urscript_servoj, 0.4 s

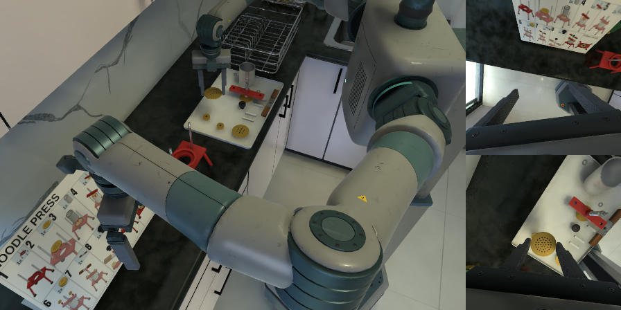R joints 75 55 -89 115 -103 83 -36, 528 -294 992, 0 0 -100, -99 -11 0, 65. L joints 124 55 -122 96 -72 86 -146, 600 411 1230, 0 0 -100, 0 -100 0, 128. Torso joints 854. Camera 397 749 1891, 3 -64 -77, -100 -6 0
servoj([1.3046, 0.9598, -1.5517, 2.0116, -1.7967, 1.4502, -0.6220]) # right
rq_move(125) # right
servoj([2.1706, 0.9658, -2.1240, 1.6723, -1.2512, 1.4984, -2.5395]) # left
rq_move(0) # left
set_torso([0.854])

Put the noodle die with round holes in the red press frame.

servoj([1.4307, 0.7463, -1.5065, 1.9828, -1.6788, 1.5774, -0.4649]) # right
rq_move(130) # right
servoj([2.1701, 0.9673, -2.1243, 1.6744, -1.2521, 1.4969, -2.5388]) # left
